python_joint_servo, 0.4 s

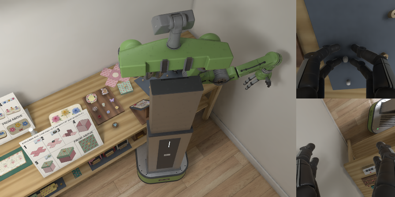R joints 90 -17 92 43 106 164 -74, 79 -610 272, 0 0 -100, 0 100 0, 126, tips 18 -74 147, 18 74 147, -18 74 147, -18 -74 147. L joints -45 37 -4 54 146 106 126, 456 -174 24, 0 0 -100, -43 90 0, 21, tips 18 18 147, 18 -19 146, -18 -17 147, -18 18 147. Torso joints 795. Base. Camera -792 218 1602, 54 -7 -84, -12 -99 0
right.servo_j([1.577, -0.294, 1.606, 0.754, 1.851, 2.858, -1.298])
right.gripper.move(0.126)
right.move_thumb(0.018, -0.074, 0.147)
right.move_index(0.018, 0.074, 0.147)
right.move_middle(-0.018, 0.074, 0.147)
right.move_ring(-0.018, -0.074, 0.147)
left.servo_j([-0.779, 0.645, -0.063, 0.944, 2.555, 1.850, 2.206])
left.gripper.move(0.021)
left.move_thumb(0.018, 0.018, 0.147)
left.move_index(0.018, -0.019, 0.146)
left.move_middle(-0.018, -0.017, 0.147)
left.move_ring(-0.018, 0.018, 0.147)
torso.move(0.795)
base.move(0.000, 0.000, 0.000)

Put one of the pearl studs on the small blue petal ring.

left.servo_j([-0.781, 0.647, -0.065, 0.940, 2.558, 1.845, 2.210])
left.gripper.move(0.014)
left.move_thumb(0.018, 0.012, 0.147)
left.move_index(0.018, -0.014, 0.146)
left.move_middle(-0.018, -0.012, 0.146)
left.move_ring(-0.018, 0.012, 0.147)
